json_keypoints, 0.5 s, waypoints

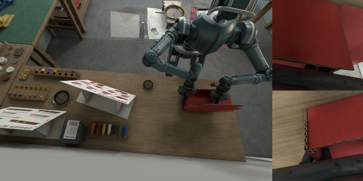R 472 -126 30, 52 3 -85, -4 100 1, 19. L 487 105 18, 54 2 -84, -1 100 2, 13. Base. Camera 773 -484 906, -38 -1 -93, -7 100 2
{"right": {"points": [409.8, -129.6, 132.0, 473.3, -145.2, 29.5, 471.6, -106.2, 30.0]}, "left": {"points": [422.1, 102.8, 119.2, 487.1, 122.1, 18.8, 487.3, 88.7, 18.1]}, "base": [0.0, 0.0, 0.000]}

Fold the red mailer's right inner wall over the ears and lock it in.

{"right": {"points": [408.4, -124.0, 140.2, 474.1, -140.5, 39.3, 472.6, -101.7, 39.5]}, "left": {"points": [420.3, 103.4, 105.6, 486.0, 123.2, 5.7, 486.2, 90.1, 4.8]}, "base": [-0.3, 0.1, 0.000]}
